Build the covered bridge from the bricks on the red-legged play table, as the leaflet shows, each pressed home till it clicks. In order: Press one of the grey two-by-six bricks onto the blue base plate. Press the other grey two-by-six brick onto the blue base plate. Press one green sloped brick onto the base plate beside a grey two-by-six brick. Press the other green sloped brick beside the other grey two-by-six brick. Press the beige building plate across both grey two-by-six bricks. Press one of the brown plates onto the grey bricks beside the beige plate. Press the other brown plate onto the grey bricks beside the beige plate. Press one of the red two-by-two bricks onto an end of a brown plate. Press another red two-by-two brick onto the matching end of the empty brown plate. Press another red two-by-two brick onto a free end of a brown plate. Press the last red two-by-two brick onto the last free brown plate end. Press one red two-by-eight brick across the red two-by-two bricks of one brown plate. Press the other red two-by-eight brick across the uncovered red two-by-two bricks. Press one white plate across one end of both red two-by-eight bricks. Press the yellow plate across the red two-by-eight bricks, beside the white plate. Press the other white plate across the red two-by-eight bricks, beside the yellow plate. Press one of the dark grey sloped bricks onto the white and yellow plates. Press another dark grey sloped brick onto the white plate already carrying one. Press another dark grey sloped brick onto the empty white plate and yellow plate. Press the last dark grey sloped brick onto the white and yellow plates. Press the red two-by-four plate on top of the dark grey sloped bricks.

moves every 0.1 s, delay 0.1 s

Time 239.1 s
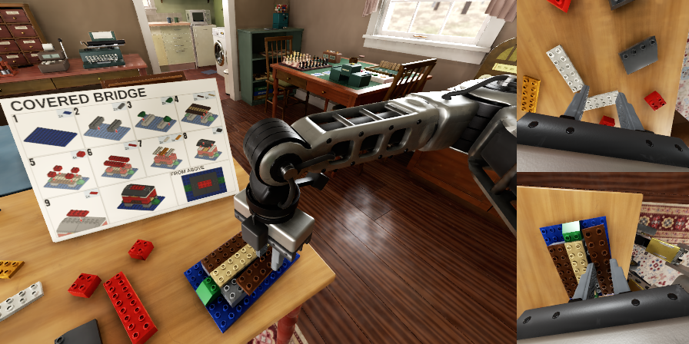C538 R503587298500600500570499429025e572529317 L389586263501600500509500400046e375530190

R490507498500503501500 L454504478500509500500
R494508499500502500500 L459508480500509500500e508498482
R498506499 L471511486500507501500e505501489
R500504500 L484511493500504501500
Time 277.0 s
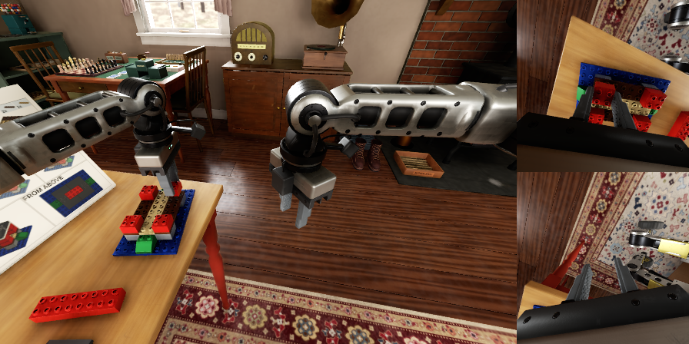C538 R517581318500600500550500414039e589527310 L449587345500600500502500400030e414537282

hold
hold
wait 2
L500502500
L500503500500501500500
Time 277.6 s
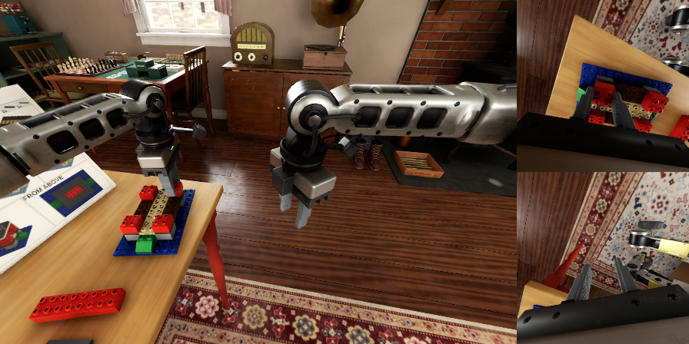C538 R517581318500600500550500414039e589527310 L449588345500600500503500400030e414537282

L500504500
L500504500
hold
hold
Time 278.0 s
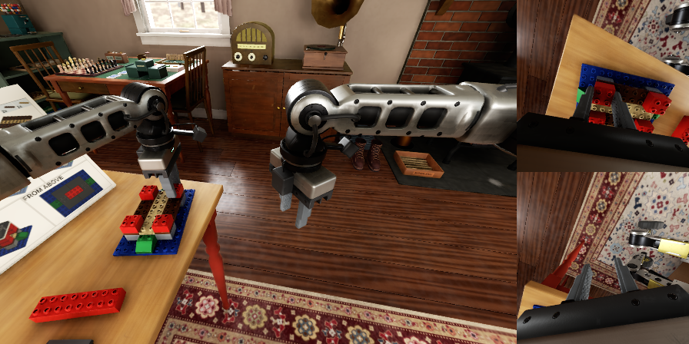C538 R517581318500600500550500414039e589527310 L449589345500600500502500400030e414537282

hold
L500505500
L500508500
L500509500
L500510500
hold
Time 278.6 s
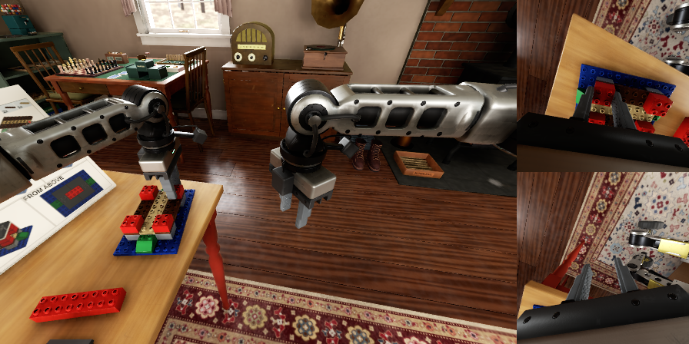C538 R517581318500600500550500414039e589527310 L449590346500600500503500400030e414538282

hold
L500505500
L500502500
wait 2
L500500500500500500510
